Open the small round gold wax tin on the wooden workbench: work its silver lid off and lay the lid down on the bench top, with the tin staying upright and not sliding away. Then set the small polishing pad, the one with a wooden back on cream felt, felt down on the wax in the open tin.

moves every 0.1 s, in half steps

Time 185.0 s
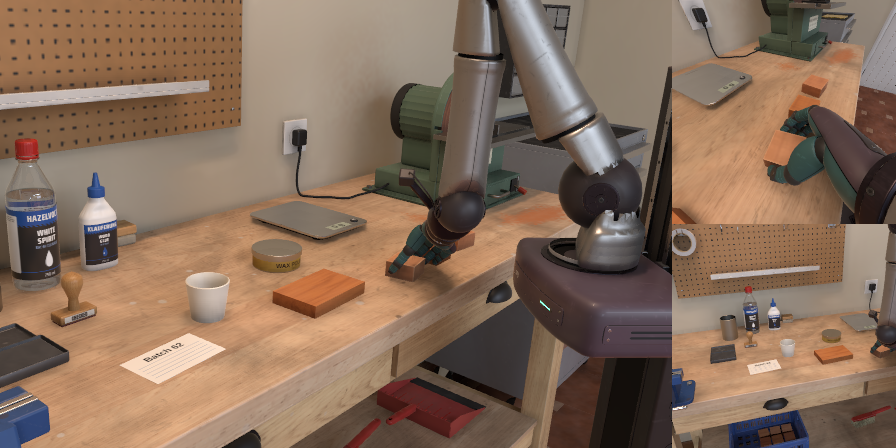C518 R538615563449581530546497589056t515511624i521580625m504583625r488583621l472604602e556489519

Rt500504500i500495500m500495500r500495500
Rt500499500i500500501m500495500r500495500
Ri500501500m500495500r500495500
Rt500504500i500498500m500499500r500495500l499499501
R501500501t501514499i500493499m500499499r500497500
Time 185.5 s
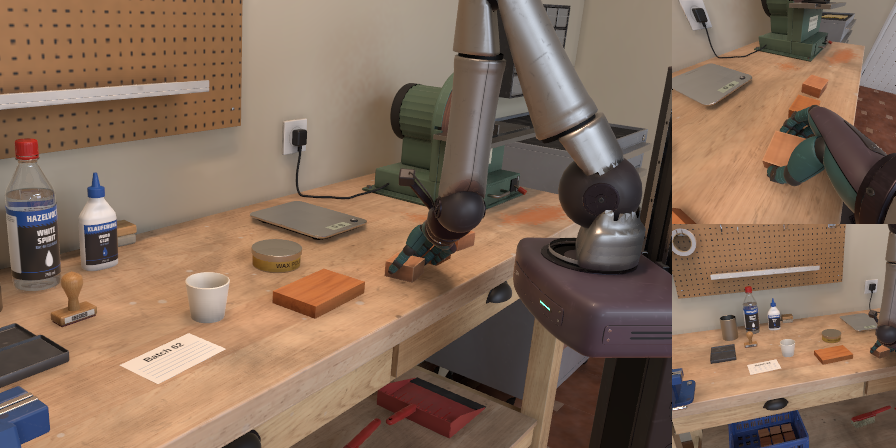C518 R538615563449581530546496589053t515510624i521579625m504578625r488577622l472602604e556489519

Rt501523498i500489499m500497499r500499500l500498501
Rt501523497i500489499m500495499r500498500
R501486501t500523496i500488498m500494499l500501500
R501464501i500487498m500493499l500504498
R499440501500498500500l500501500
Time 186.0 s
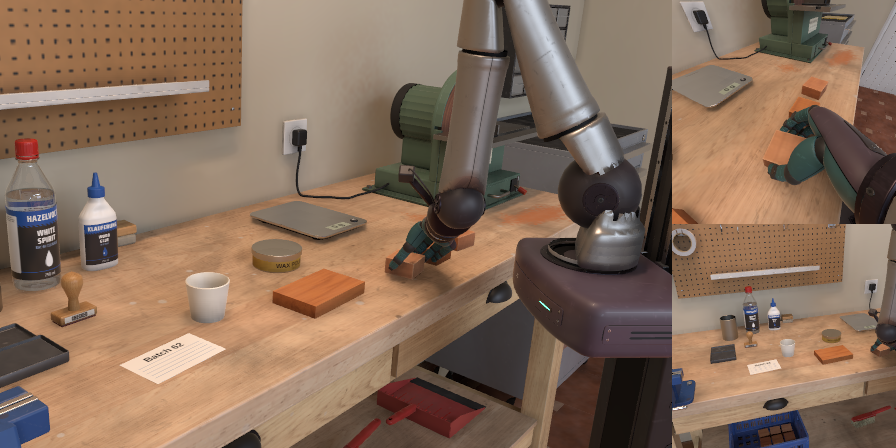C518 R538613563450581530546496589050t515513624i521578626m504578625r488578622l472603603e558488518

R492422503499494501500l500499501
R479426508499484501500l500499500
R460446514499472501500
R446468521501460501500l500498501
R434486524501454501500l500497501
